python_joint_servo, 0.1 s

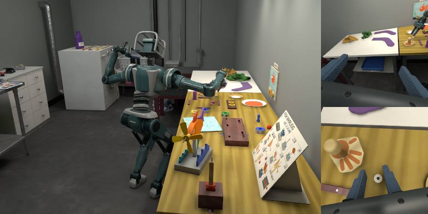R joints -29 81 40 108 -73 73 -37, 418 -401 55, 39 44 -81, 75 -67 0, 35. L joints -19 70 92 126 -47 83 -28, 253 327 341, 69 -67 -27, -71 -55 -44, 110. Torso joints 246. Base. Camera -1723 -1477 709, 74 59 -32, 61 -79 -3
right.servo_j([-0.511, 1.417, 0.692, 1.888, -1.281, 1.271, -0.638])
right.gripper.move(0.035)
left.servo_j([-0.332, 1.216, 1.597, 2.191, -0.827, 1.444, -0.490])
left.gripper.move(0.110)
torso.move(0.246)
base.move(0.000, 0.000, 0.000)

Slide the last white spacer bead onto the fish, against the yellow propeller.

right.servo_j([-0.524, 1.377, 0.674, 1.884, -1.308, 1.261, -0.675])
base.move(0.000, 0.000, 0.001)
